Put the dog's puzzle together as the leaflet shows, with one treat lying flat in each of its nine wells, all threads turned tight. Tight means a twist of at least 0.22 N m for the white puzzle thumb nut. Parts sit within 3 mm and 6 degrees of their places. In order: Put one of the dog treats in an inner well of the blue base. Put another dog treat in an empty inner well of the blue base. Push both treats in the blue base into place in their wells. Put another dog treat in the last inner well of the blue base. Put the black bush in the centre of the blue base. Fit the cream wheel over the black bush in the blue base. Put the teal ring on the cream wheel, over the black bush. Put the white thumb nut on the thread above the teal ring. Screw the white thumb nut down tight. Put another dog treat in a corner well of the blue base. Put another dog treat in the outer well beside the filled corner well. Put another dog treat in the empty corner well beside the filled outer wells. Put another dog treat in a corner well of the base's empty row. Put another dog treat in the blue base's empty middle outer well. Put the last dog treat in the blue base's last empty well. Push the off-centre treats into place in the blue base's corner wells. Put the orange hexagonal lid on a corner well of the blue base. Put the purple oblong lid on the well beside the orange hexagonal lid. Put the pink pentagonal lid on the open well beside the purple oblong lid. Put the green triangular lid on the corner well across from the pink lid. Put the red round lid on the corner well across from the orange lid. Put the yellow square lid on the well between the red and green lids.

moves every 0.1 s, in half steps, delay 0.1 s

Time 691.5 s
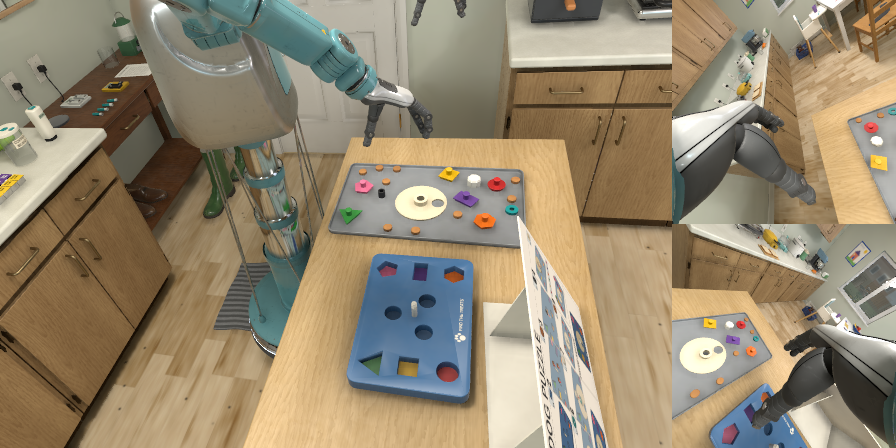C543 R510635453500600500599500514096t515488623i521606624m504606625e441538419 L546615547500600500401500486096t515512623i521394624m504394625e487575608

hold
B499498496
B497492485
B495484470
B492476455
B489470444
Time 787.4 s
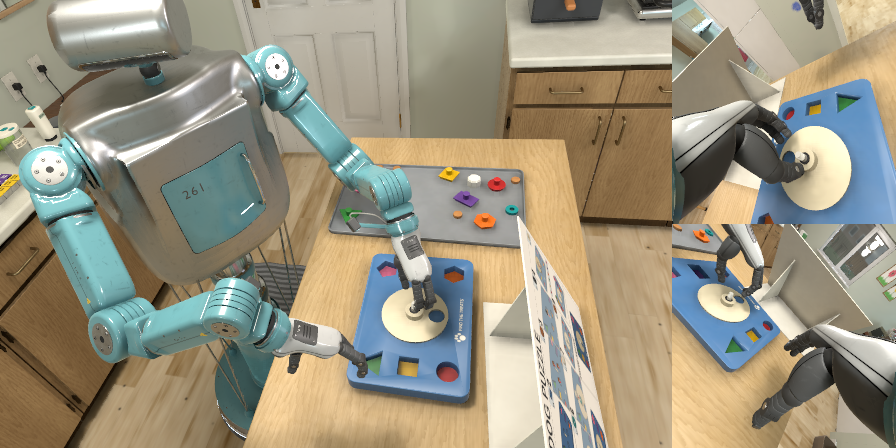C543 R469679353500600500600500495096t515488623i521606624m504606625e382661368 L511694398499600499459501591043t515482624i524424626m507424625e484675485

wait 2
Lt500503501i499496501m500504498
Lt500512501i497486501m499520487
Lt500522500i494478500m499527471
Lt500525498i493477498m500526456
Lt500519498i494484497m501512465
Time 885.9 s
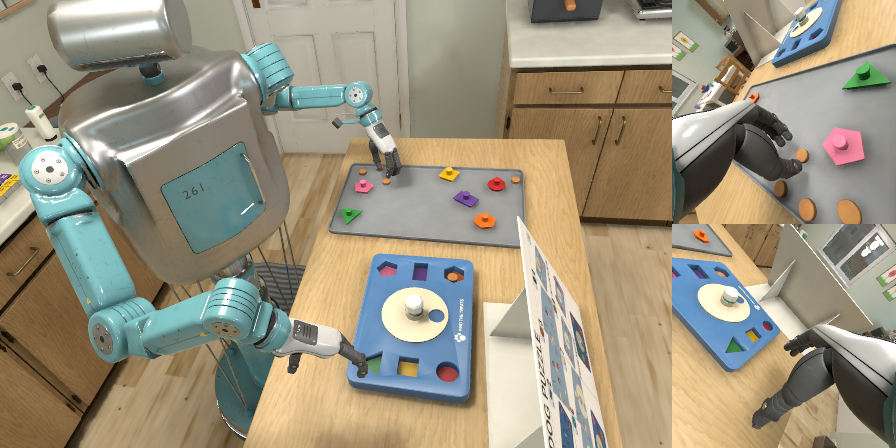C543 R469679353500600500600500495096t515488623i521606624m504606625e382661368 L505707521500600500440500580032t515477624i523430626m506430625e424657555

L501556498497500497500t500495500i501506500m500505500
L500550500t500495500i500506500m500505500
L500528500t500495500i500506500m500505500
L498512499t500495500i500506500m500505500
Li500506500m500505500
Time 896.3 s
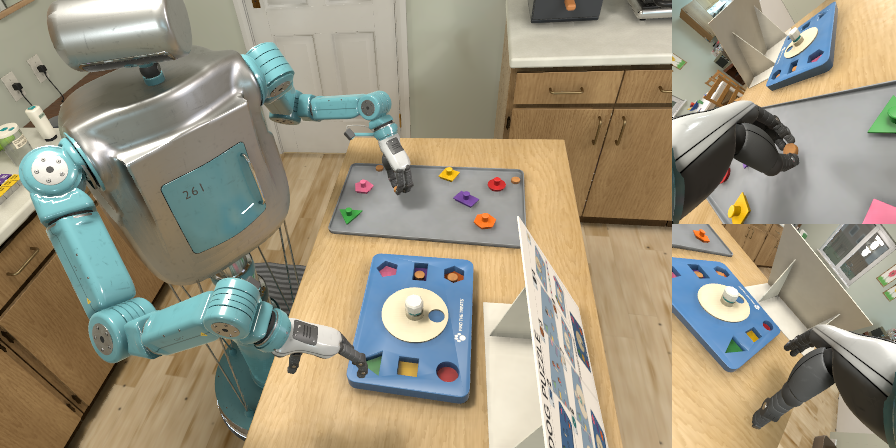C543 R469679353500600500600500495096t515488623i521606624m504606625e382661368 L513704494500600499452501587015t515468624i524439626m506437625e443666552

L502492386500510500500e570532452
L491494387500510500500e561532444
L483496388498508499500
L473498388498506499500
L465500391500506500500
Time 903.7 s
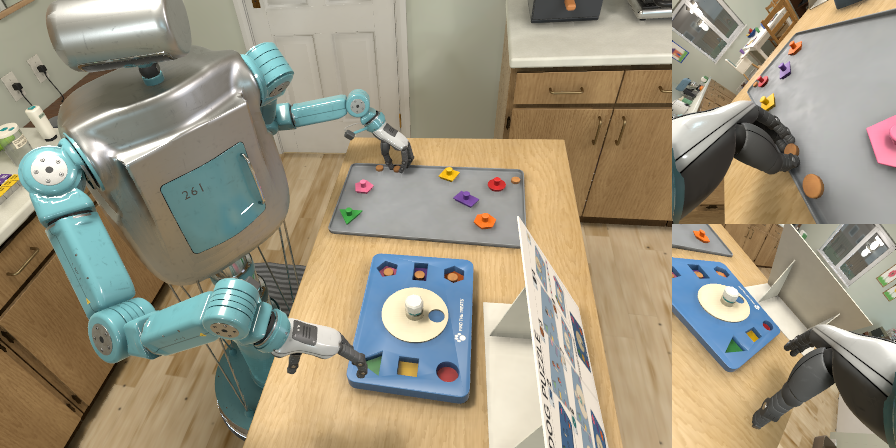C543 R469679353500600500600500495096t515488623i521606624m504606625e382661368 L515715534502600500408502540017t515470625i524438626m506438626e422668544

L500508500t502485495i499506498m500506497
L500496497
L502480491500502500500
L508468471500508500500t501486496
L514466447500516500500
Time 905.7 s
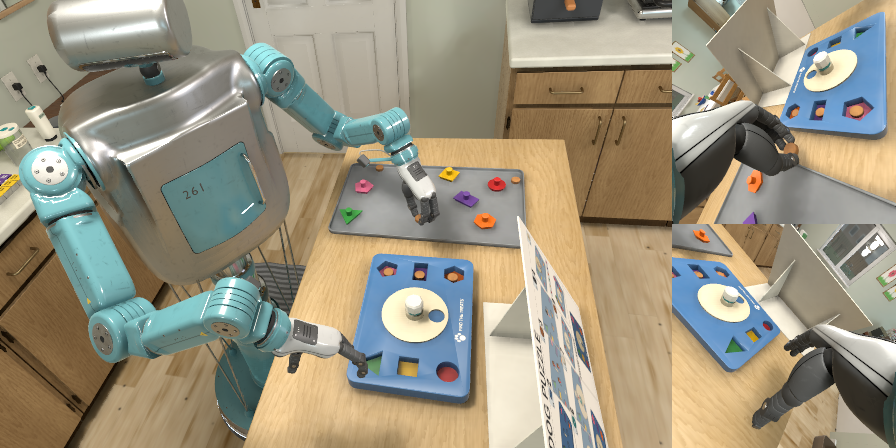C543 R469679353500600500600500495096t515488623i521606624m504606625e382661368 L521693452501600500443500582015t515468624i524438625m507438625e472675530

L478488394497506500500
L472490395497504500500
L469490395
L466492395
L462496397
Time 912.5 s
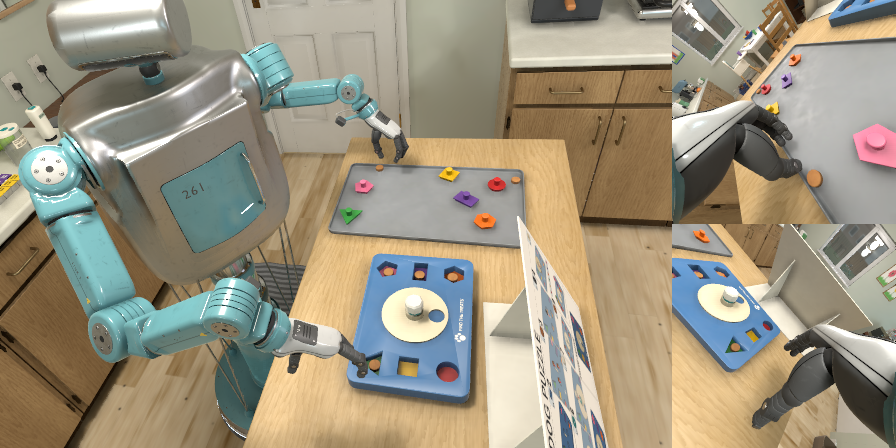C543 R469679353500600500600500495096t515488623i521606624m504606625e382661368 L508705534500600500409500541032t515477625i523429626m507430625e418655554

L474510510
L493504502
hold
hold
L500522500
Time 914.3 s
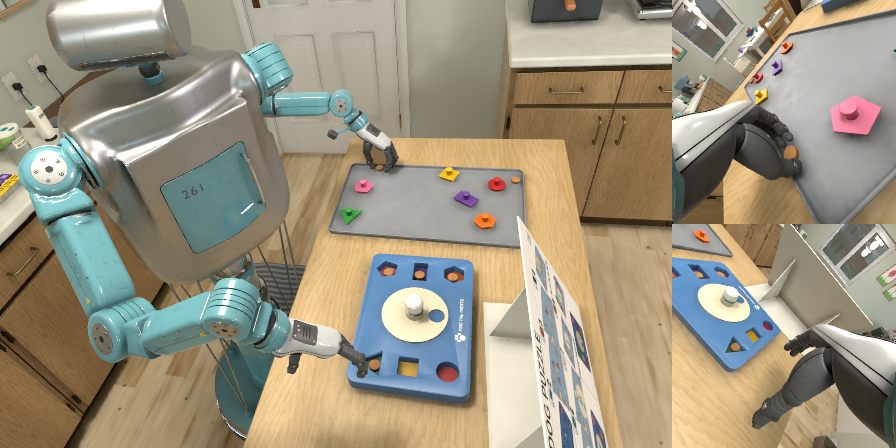C543 R469679353500600500600500495096t515488623i521606624m504606625e382661368 L503715537501600500408501540027t515476625i524433626m507434626e411656550

Li500506500m500506500
Lt500493500i500506500m500506500
Lt500494499i500507499
Lt500497499i500507499m500500499
Lt500493498i500502499m499503499
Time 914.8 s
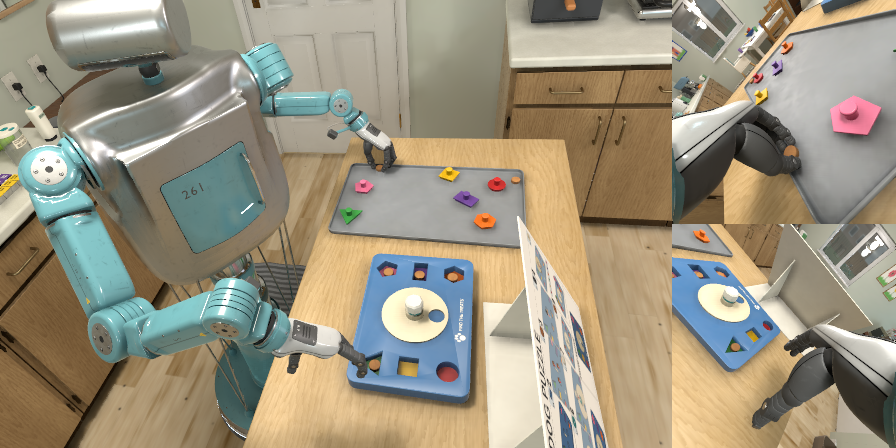C543 R469679353500600500600500495096t515488623i521606624m504606625e382661368 L503715537501600500408501540017t515473626i524442626m507440626e411656550

Lt500487497i499502499m499505498
Lt501482495i499504498m499507497
Lt501481495i499506498m500507497
L501498498
L503484497m500508497
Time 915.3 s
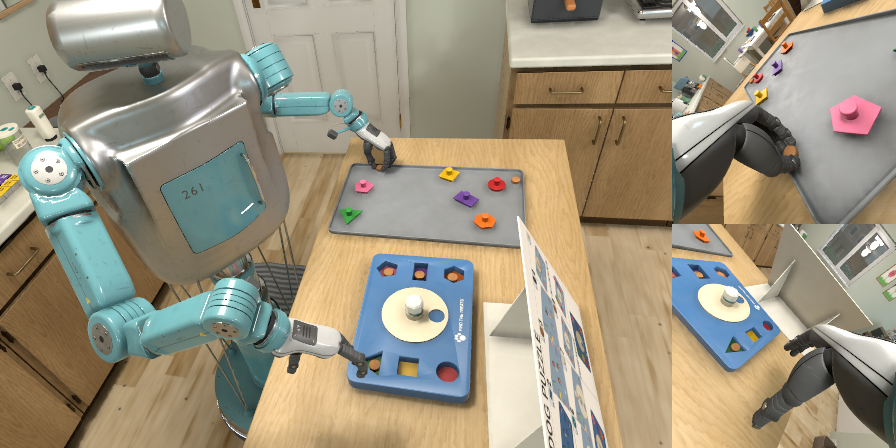C543 R469679353500600500600500495096t515488623i521606624m504606625e382661368 L503715537501600500408501540015t515471625i524443625m506440625e411656549

L508472484500508497500i498507498
L517466463500520497500
L527468442500530500500
L532472428500534500500
L533474421500536500500
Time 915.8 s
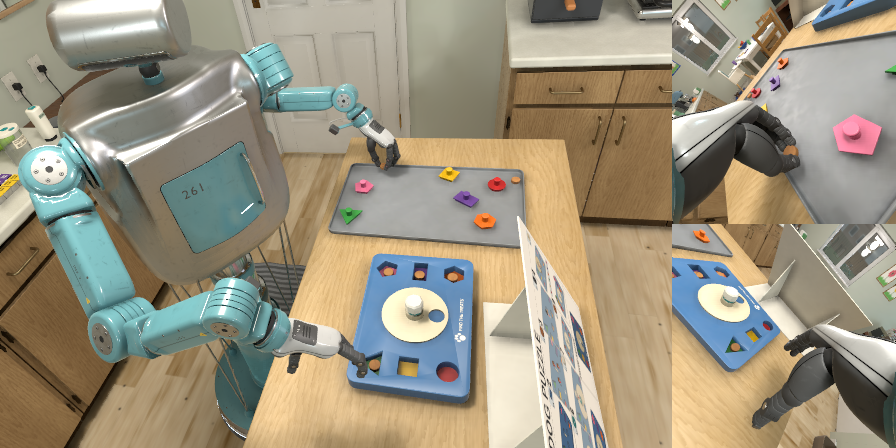C543 R469679353500600500600500495096t515488623i521606624m504606625e382661368 L506709529502600499414502551014t515470625i524443626m507440626e415655553

L531474414500536500500e577514516
L532474407500536500500e586518511
L533476403500536500500e596516506
L531476399500534500500
L529478397500532500500
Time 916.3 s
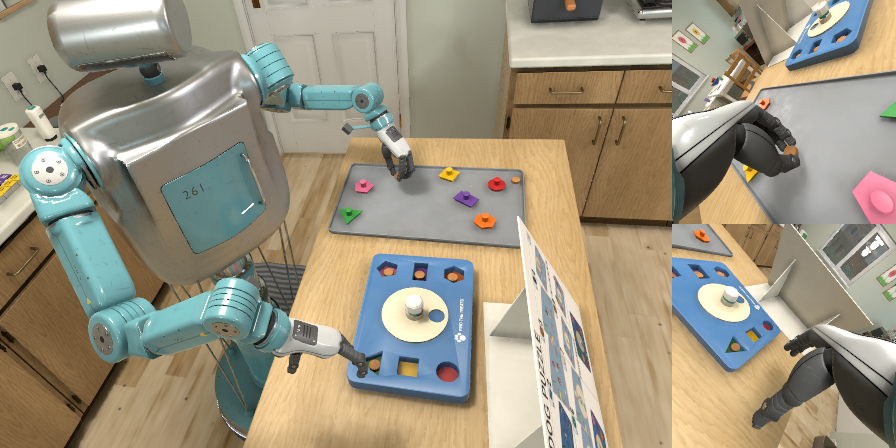C543 R469679353500600500600500495096t515488623i521606624m504606625e382661368 L515702506502600500435501576014t515470625i524443626m507440626e437658558

L525478397500528500500
L521480396500524500500
L517480393499520502500
L516482395499516502500
L512482394500512500500
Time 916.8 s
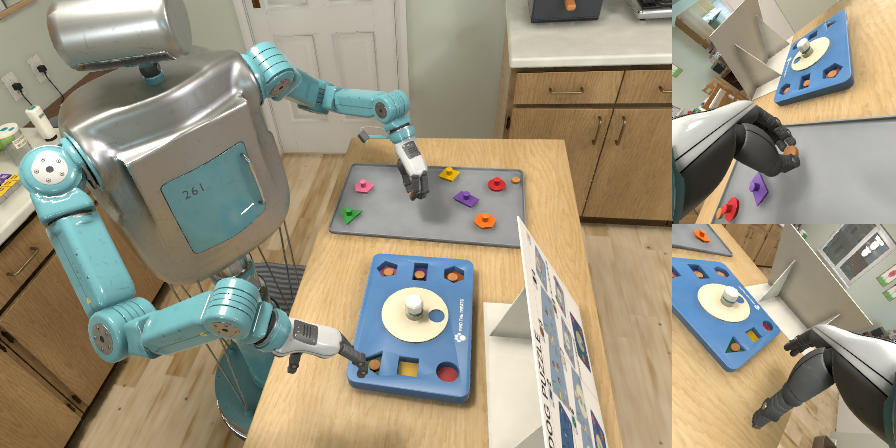C543 R469679353500600500600500495096t515488623i521606624m504606625e382661368 L521696478501600500456500590014t515470625i524443626m507440626e465661552

L509484391498508499500e580512433
L506486391e569518425
L502486390e558522416
L496488391497498500500e546524406
L492488390499494502500e534528398
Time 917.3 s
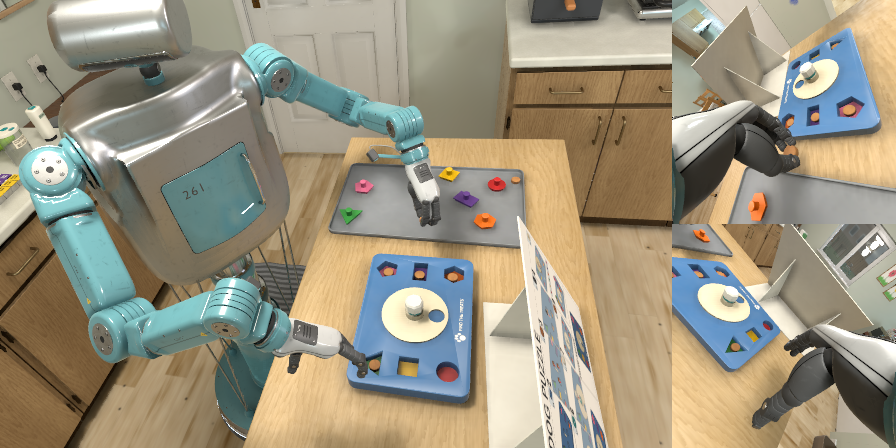C543 R469679353500600500600500495096t515488623i521606624m504606625e382661368 L524692449501600500462500592014t515470625i524443626m507440626e486664535

L490490392500490500500t502484496i498508497m499509496e523528392
L486492391498486499500
L483494391498480499500
L480496391497476500500
L476500393497474500500
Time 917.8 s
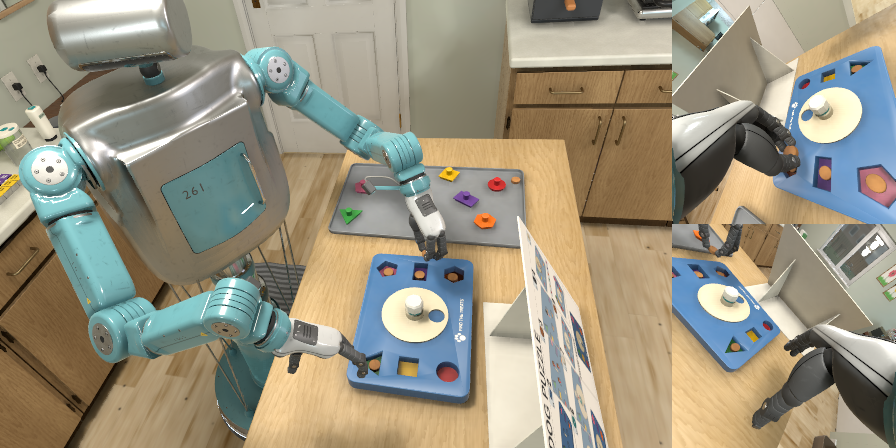C543 R469679353500600500600500495096t515488623i521606624m504606625e382661368 L521690420500600501452500588014t515471625i523443626m506440626e492670505

L472502395498470499500
L471506396500466500500
L468510399500464500500
L466516405498464499500e478480410
L465520413498464499500e492468421
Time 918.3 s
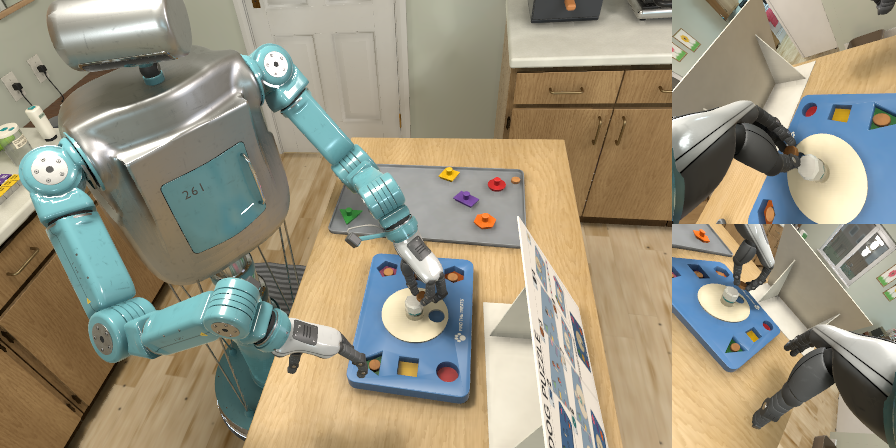C543 R469679353500600500600500495096t515488623i521606624m504606625e382661368 L514691392500600500429500570014t515471625i523443626m506440626e486671475

L469528421498464499500e481470422
L470538426500464500500
L472546439500470500500
L480554458497478500500
L489554478497488500500e485492480
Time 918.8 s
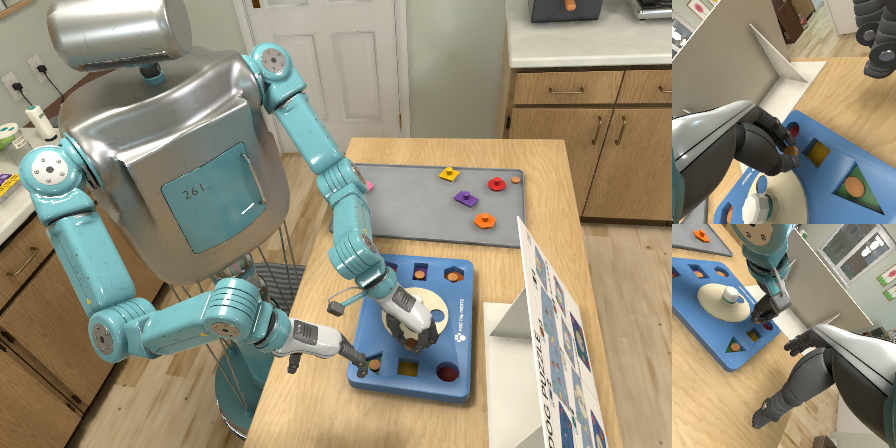C543 R469679353500600500600500495096t515488623i521606624m504606625e382661368 L506699371500600501410500544014t515471625i523443626m506440626e478664454

L495542493e501494496
L500526500e504498501
Lt500486496i499506497m500507497e502502501
Lt500488497i499505498
hold
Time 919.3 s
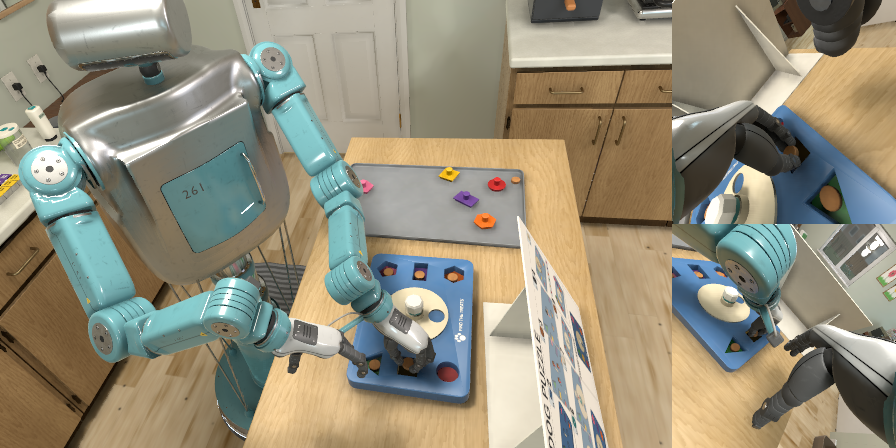C543 R469679353500600500600500495096t515488623i521606624m504606625e382661368 L505708369500600500408500539014t515471625i523443626m506440626e476663452

hold
L500504500i499506498
L498506499
hold
Lt501487497
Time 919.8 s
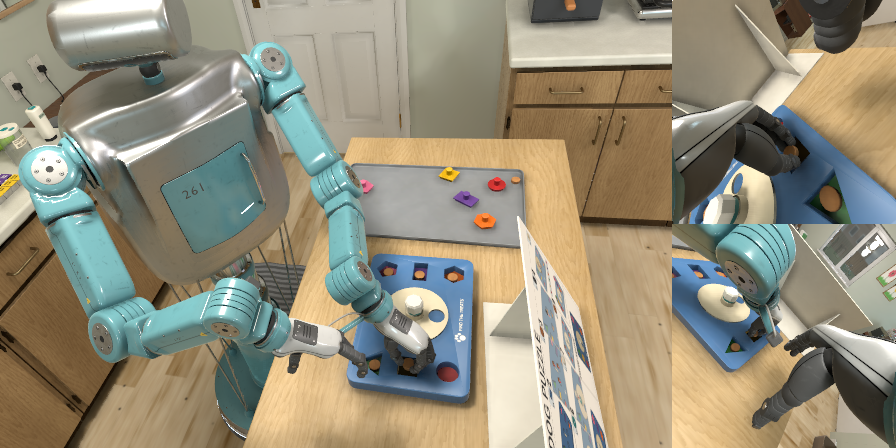C543 R469679353500600500600500495096t515488623i521606624m504606625e382661368 L505709368500600499408500540014t515471625i524443625m506440626e476663452

Lt501486496i499507497m500508496
Lt501484495i498508497m500509496
hold
L497502500t501485496
L496502499
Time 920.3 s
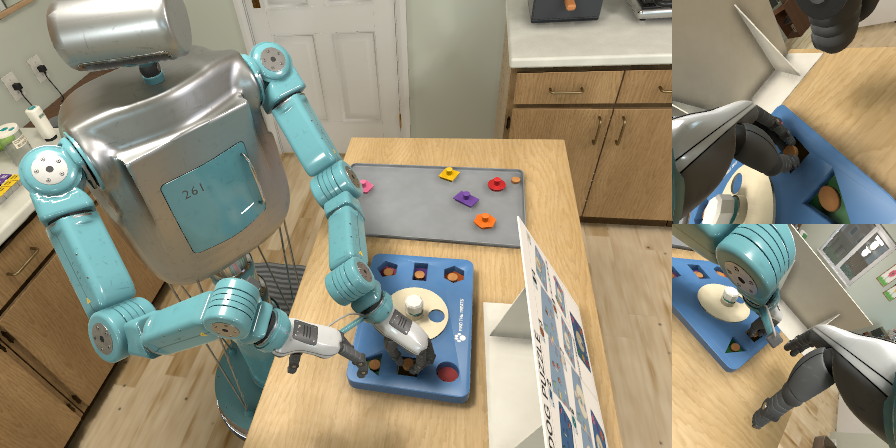C543 R469679353500600500600500495096t515488623i521606624m504606625e382661368 L505709368500600500408500540014t514470625i524443625m506440626e476663452

Le505496497
L496502499
hold
hold
Lt503490497i499506498m500508497
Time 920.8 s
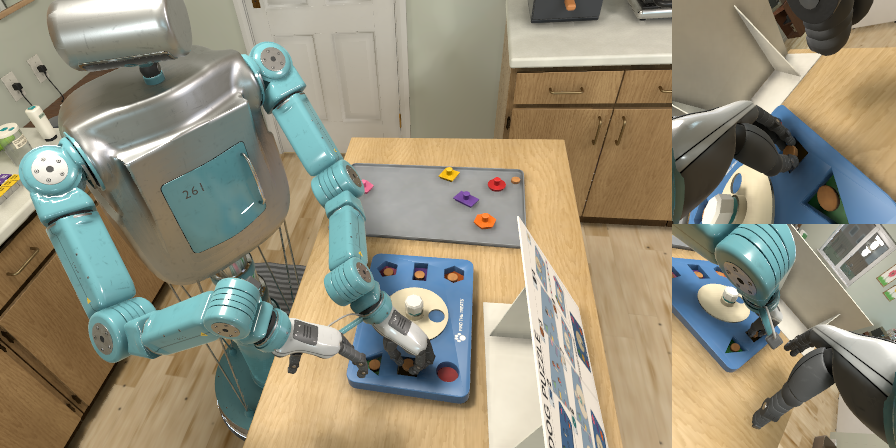C543 R469679353500600500600500495096t515488623i521606624m504606625e382661368 L504709368500600500408500540014t513469625i523442625m507439626e477662452

Lt501497499i500502499m500503499
Lt500501500i500499500m500499500
Lt500502500
Lt500503500i499499500m500498500
Lt500504501i499498500m500498500
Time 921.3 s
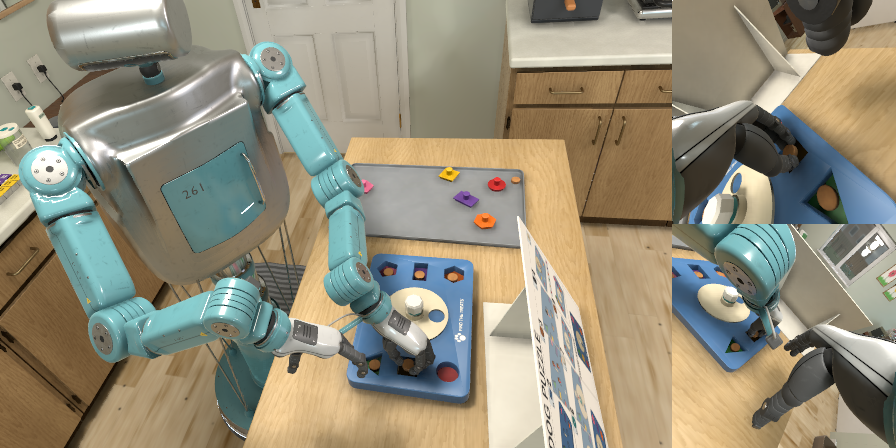C543 R469679353500600500600500495096t515488623i521606624m504606625e382661368 L504709368500600500408500540016t513469624i524440626m507437626e477662452

Lt501508501i500493500m500494500
Lt501512500i500488499m500491499
Lt502513500i500489499m500491499
Lt503514501i500495500m500492500
L500498500t503511501m500495500
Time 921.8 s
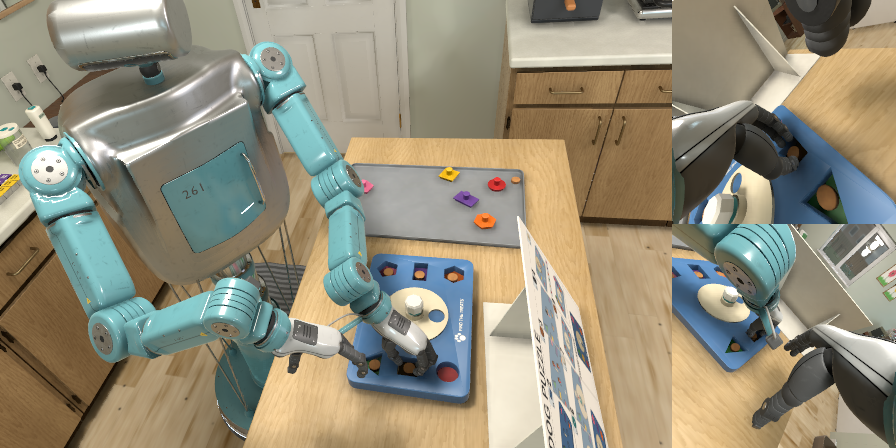C543 R469679353500600500600500495096t515488623i521606624m504606625e382661368 L504709368500600499408500540029t514474623i523430625m506430625e477662452

L502480501t501503501m500499501
L503456503t500494500m500501500
L510438513500498500500t500486498i500502499m500504499
L519436528t499497500i500501500m500502500
L537452556t499498500i500502500
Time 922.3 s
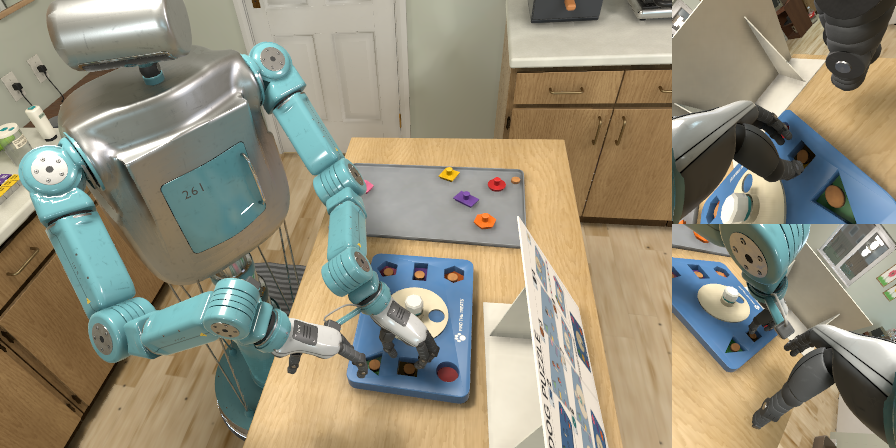C543 R469679353500600500600500495096t515488623i521606624m504606625e382661368 L504701369500600499408500539034t516477624i523429625m506427625e479662453

L554474580t500496500i500504500m500503500e549518566
L561490593502498501500t500499500i501500500m500501500e549518579
L561496596t500502500i500499500m500501500e544516582
L561498593501498498500e537512584
L561500593501498498500i500499500
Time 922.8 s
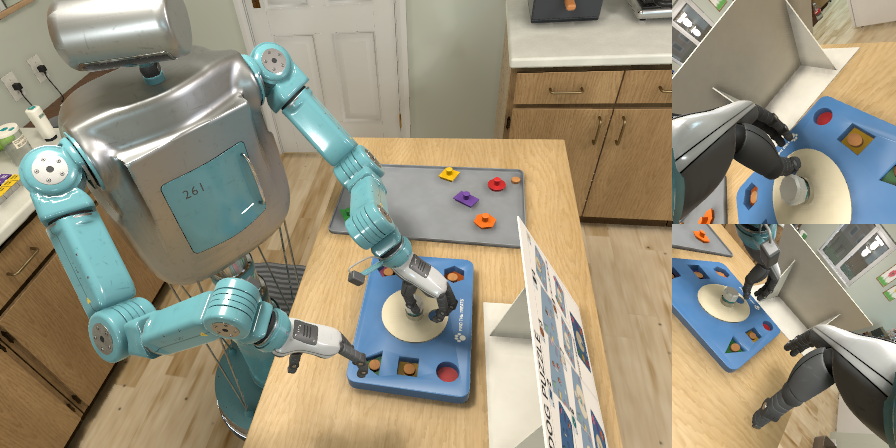C543 R469679353500600500600500495096t515488623i521606624m504606625e382661368 L517693390500600499408500538029t516474624i524431625m506430625e490666470

L561500593502498501500
L560502595502498501500
L561504593
L561504593500498500500
L561504593
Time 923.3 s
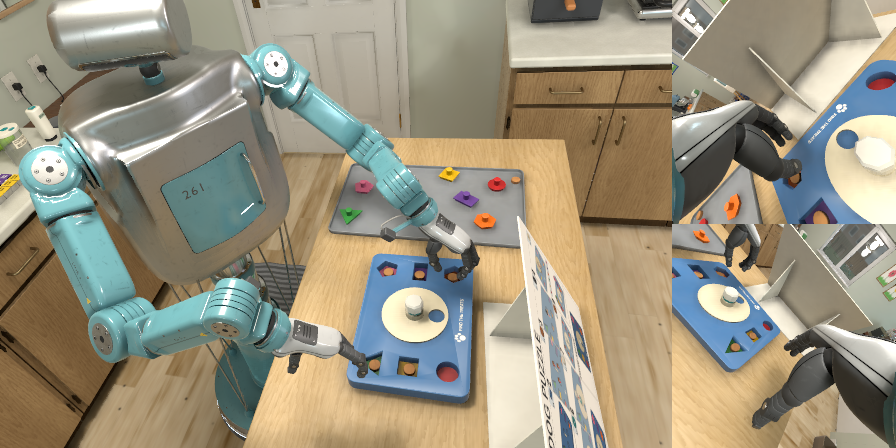C543 R469679353500600500600500495096t515488623i521606624m504606625e382661368 L533694415500600500407500537032t515477624i524430625m506430625e497666493

L560504595500498500500e516476588
L560504595
L562506595500496500500
L561508593
L561508593
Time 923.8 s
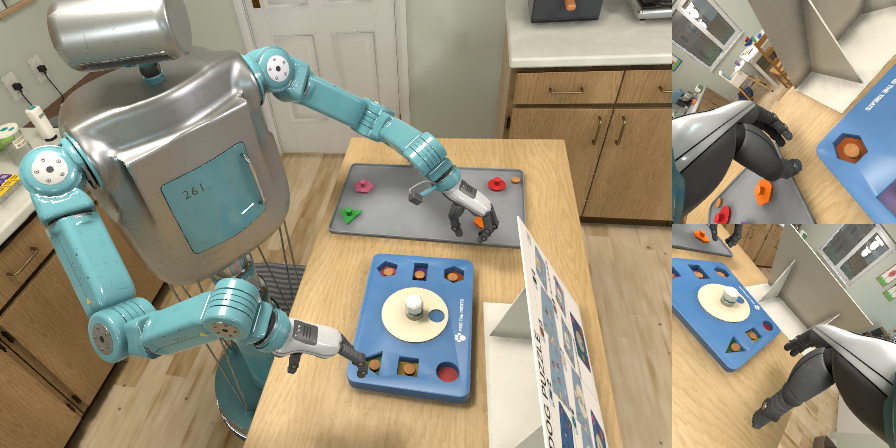C543 R469679353500600500600500495096t515488623i521606624m504606625e382661368 L549695440500600500406500535032t515477624i524430625m506430625e500661516

L561506593
L560508595502498501500
L560510595
L561510593500498500500
L561510593
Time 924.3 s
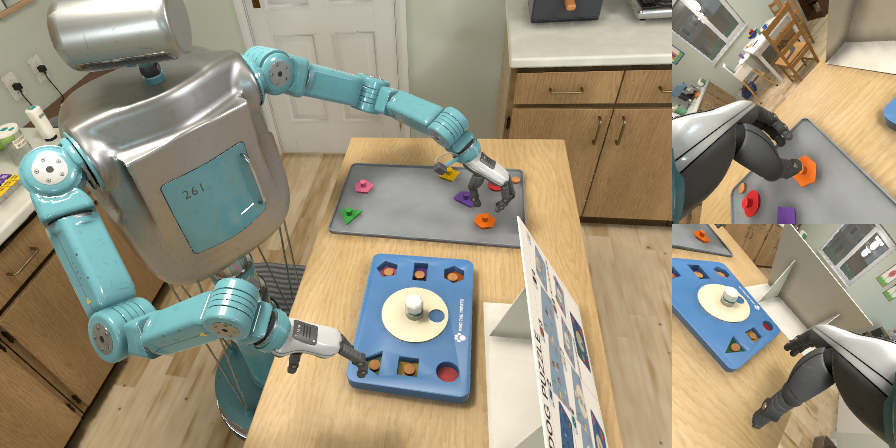C543 R469679353500600500600500495096t515488623i521606624m504606625e382661368 L565697465499600500406499534032t515477624i524430625m506430625e499651533

L561512593501498498500
L561514593501496498500
L559514592
L558516591
L555520588500498500500
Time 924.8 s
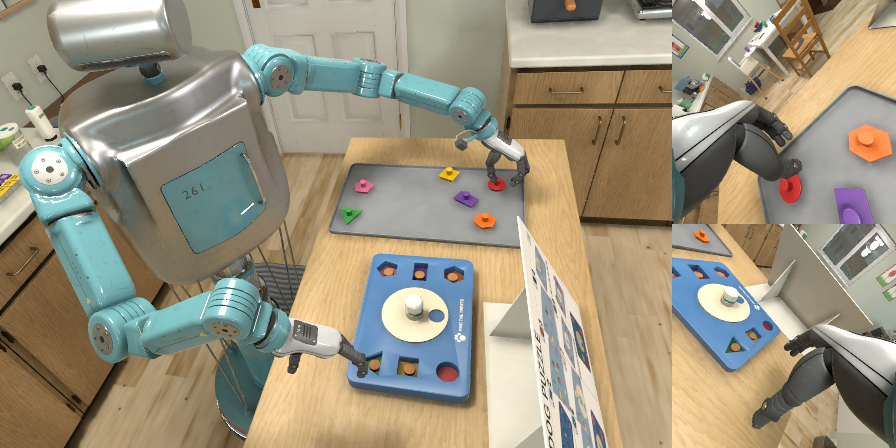C543 R469679353500600500600500495096t515488623i521606624m504606625e382661368 L581700490500600500405500532032t515477624i524430625m506430625e499644540

L546528571
L534530551
L519522528
hold
hold
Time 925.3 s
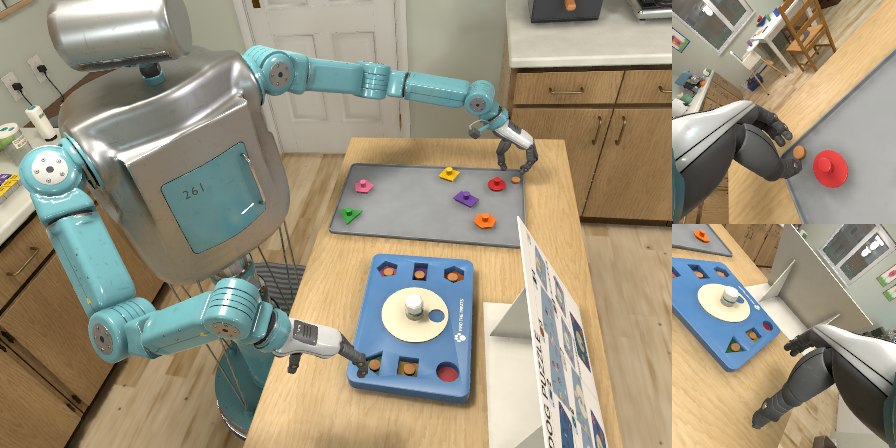C543 R469679353500600500600500495096t515488623i521606624m504606625e382661368 L592706507499600499405500531032t515477624i524430625m506430625e502645536

hold
L499512502500510497500
L499522502499520494500
L497526500500516497500
L500524500
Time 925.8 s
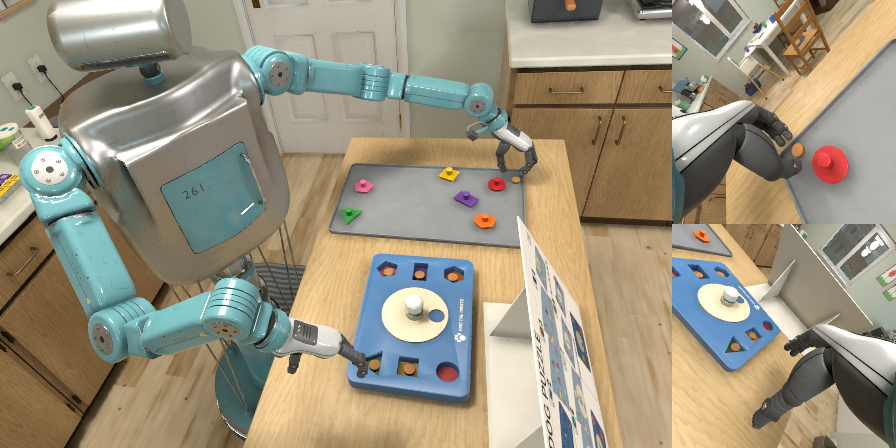C543 R469679353500600500600500495096t515488623i521606624m504606625e382661368 L591709507501600500408501538032t515477624i524430625m506430625e501646535

L500518500500502500500
L500512500
L496508502
L493510502
L493510502
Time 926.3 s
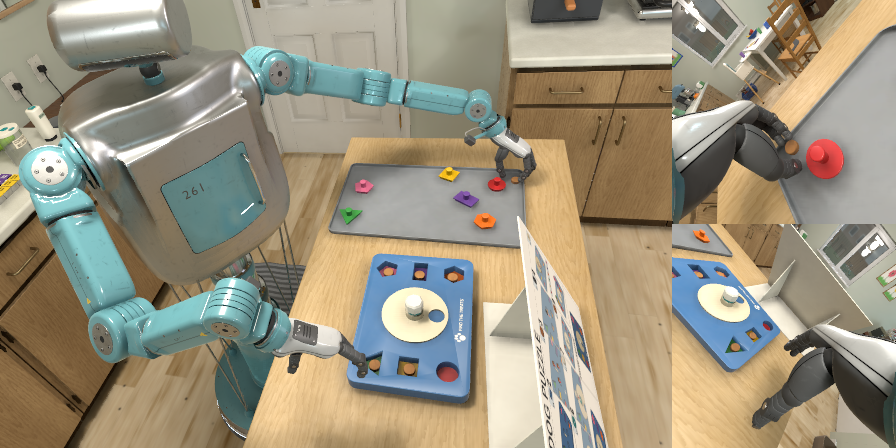C543 R469679353500600500600500495096t515488623i521606624m504606625e382661368 L591713507502600499409502541032t515477624i524430625m506430625e501648533

L493512502
L495508503
L496506502
L499504502
L499504502
